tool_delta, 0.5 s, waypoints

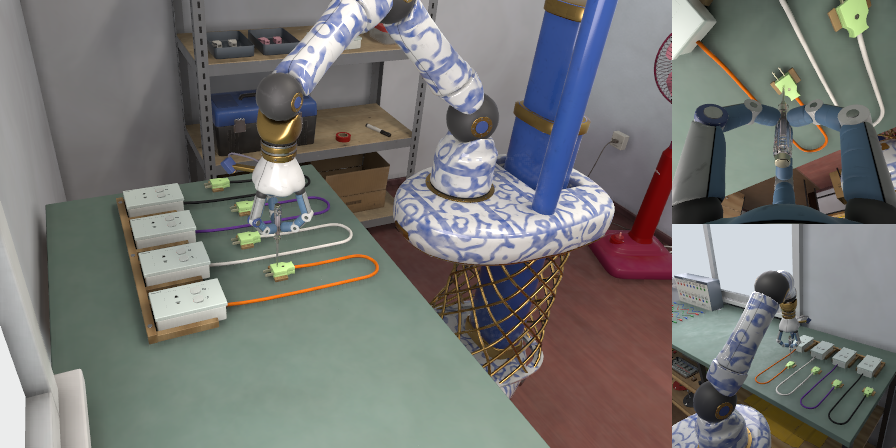R -76 582 878, -2 100 0, 68 1 74, 9, tips 0 -13 132, 10 6 132, -10 6 132. Base. Camera 686, 3 54 84, 100 -5 0

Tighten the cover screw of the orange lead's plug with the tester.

R497512501500500500491t500515490i481486480m519488482 B500500500
